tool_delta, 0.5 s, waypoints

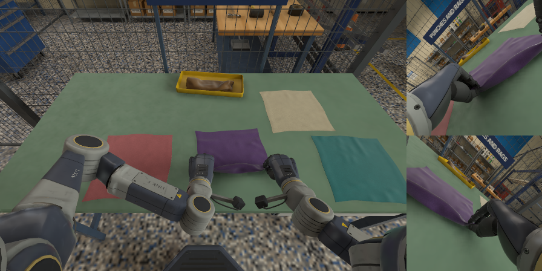R 227 573 302, 0 89 45, -4 -45 89, 0, tips 15 41 124, 23 52 126, 4 51 125, -13 47 122, -27 49 109. L 11 572 302, 0 90 44, -10 44 -89, 0, tips 15 -39 124, 21 -50 126, 4 -48 124, -13 -47 122, -28 -49 109. Base. Head 0 52. Camera 1452, 0 79 61, 100 0 0

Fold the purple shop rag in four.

R500500501500500500534t500481499i499519499m500520500r501521500l500522500 L500499500500500500534t500517500i500480500m500477501r501479500l500477500 B500501500
